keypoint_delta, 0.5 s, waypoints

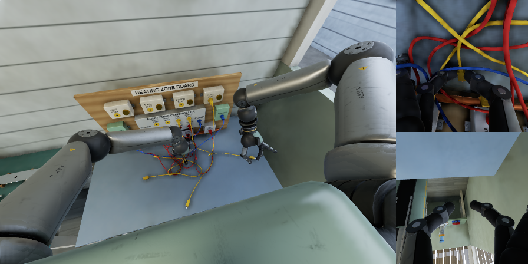R 268 588 274, 27 81 -52, 93 -8 36, 25, tips 0 -22 145, 23 102 129, 0 21 146, -23 103 129. L -113 753 409, -12 92 38, -94 3 -35, 6, tips 0 11 144, 23 -85 142, 0 -13 146, -23 -88 140. Base. Camera 774, 0 80 60, 100 0 0

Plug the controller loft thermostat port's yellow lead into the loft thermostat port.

R499500500505499501497500498t500500500i500499501m500500500r500500500 L473444480528517454517517445t500464474i500506503m500552454r500510504 B500500500
